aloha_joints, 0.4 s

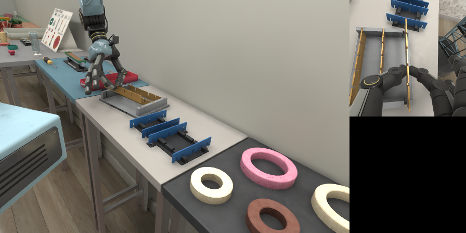R joints -2 50 21 93 -37 79 -113, 655 59 967, -37 -51 -78, -88 47 10, 0, tips 0 -11 175, 30 94 176, 0 9 177, -30 98 175. Torso joints 567. Camera -64 -345 1262, 87 19 -46, 26 -96 8
[-0.033, 0.867, 0.359, 1.621, -0.645, 1.383, -1.979, 0.00, 0.000, -0.011, 0.175, 0.030, 0.094, 0.176, 0.000, 0.009, 0.177, -0.030, 0.098, 0.175, 0.567]

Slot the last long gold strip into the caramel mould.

[-0.038, 0.885, 0.355, 1.612, -0.652, 1.372, -1.973, 0.00, 0.000, 0.003, 0.168, 0.030, 0.095, 0.176, 0.000, -0.015, 0.165, -0.030, 0.096, 0.176, 0.567]
